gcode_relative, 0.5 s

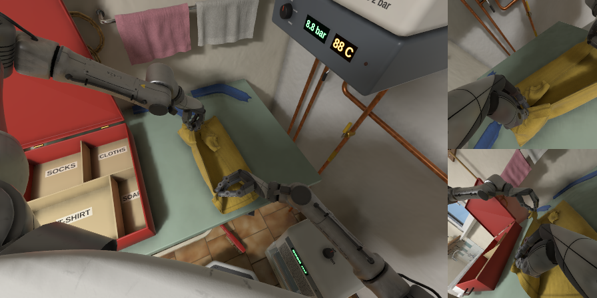R 380 93 78, -59 78 -19, 80 60 -2, 0, tips 18 47 132, 25 60 135, 6 58 135, -11 54 132. L 598 265 97, -14 16 -98, -67 71 21, 0, tips 18 -48 131, 25 -62 135, 6 -60 134, -11 -58 132. Base. Head 14 54. Camera 126 19 688, 56 14 -82, 25 -97 0

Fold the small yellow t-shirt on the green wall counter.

T1 G91 G1 X0.6 Y-1.3 Z-0.5 A0.9 B0.2 C-0.1 S0.0
T1 M100 (thumb) 0.0 0.9 0.3
T2 G91 G1 X-0.2 Y-0.8 Z0.0 A0.0 B0.0 C0.0 S0.2
T2 M100 (thumb) 0.0 -0.9 0.3
T2 M100 (ring) 0.0 0.9 0.0
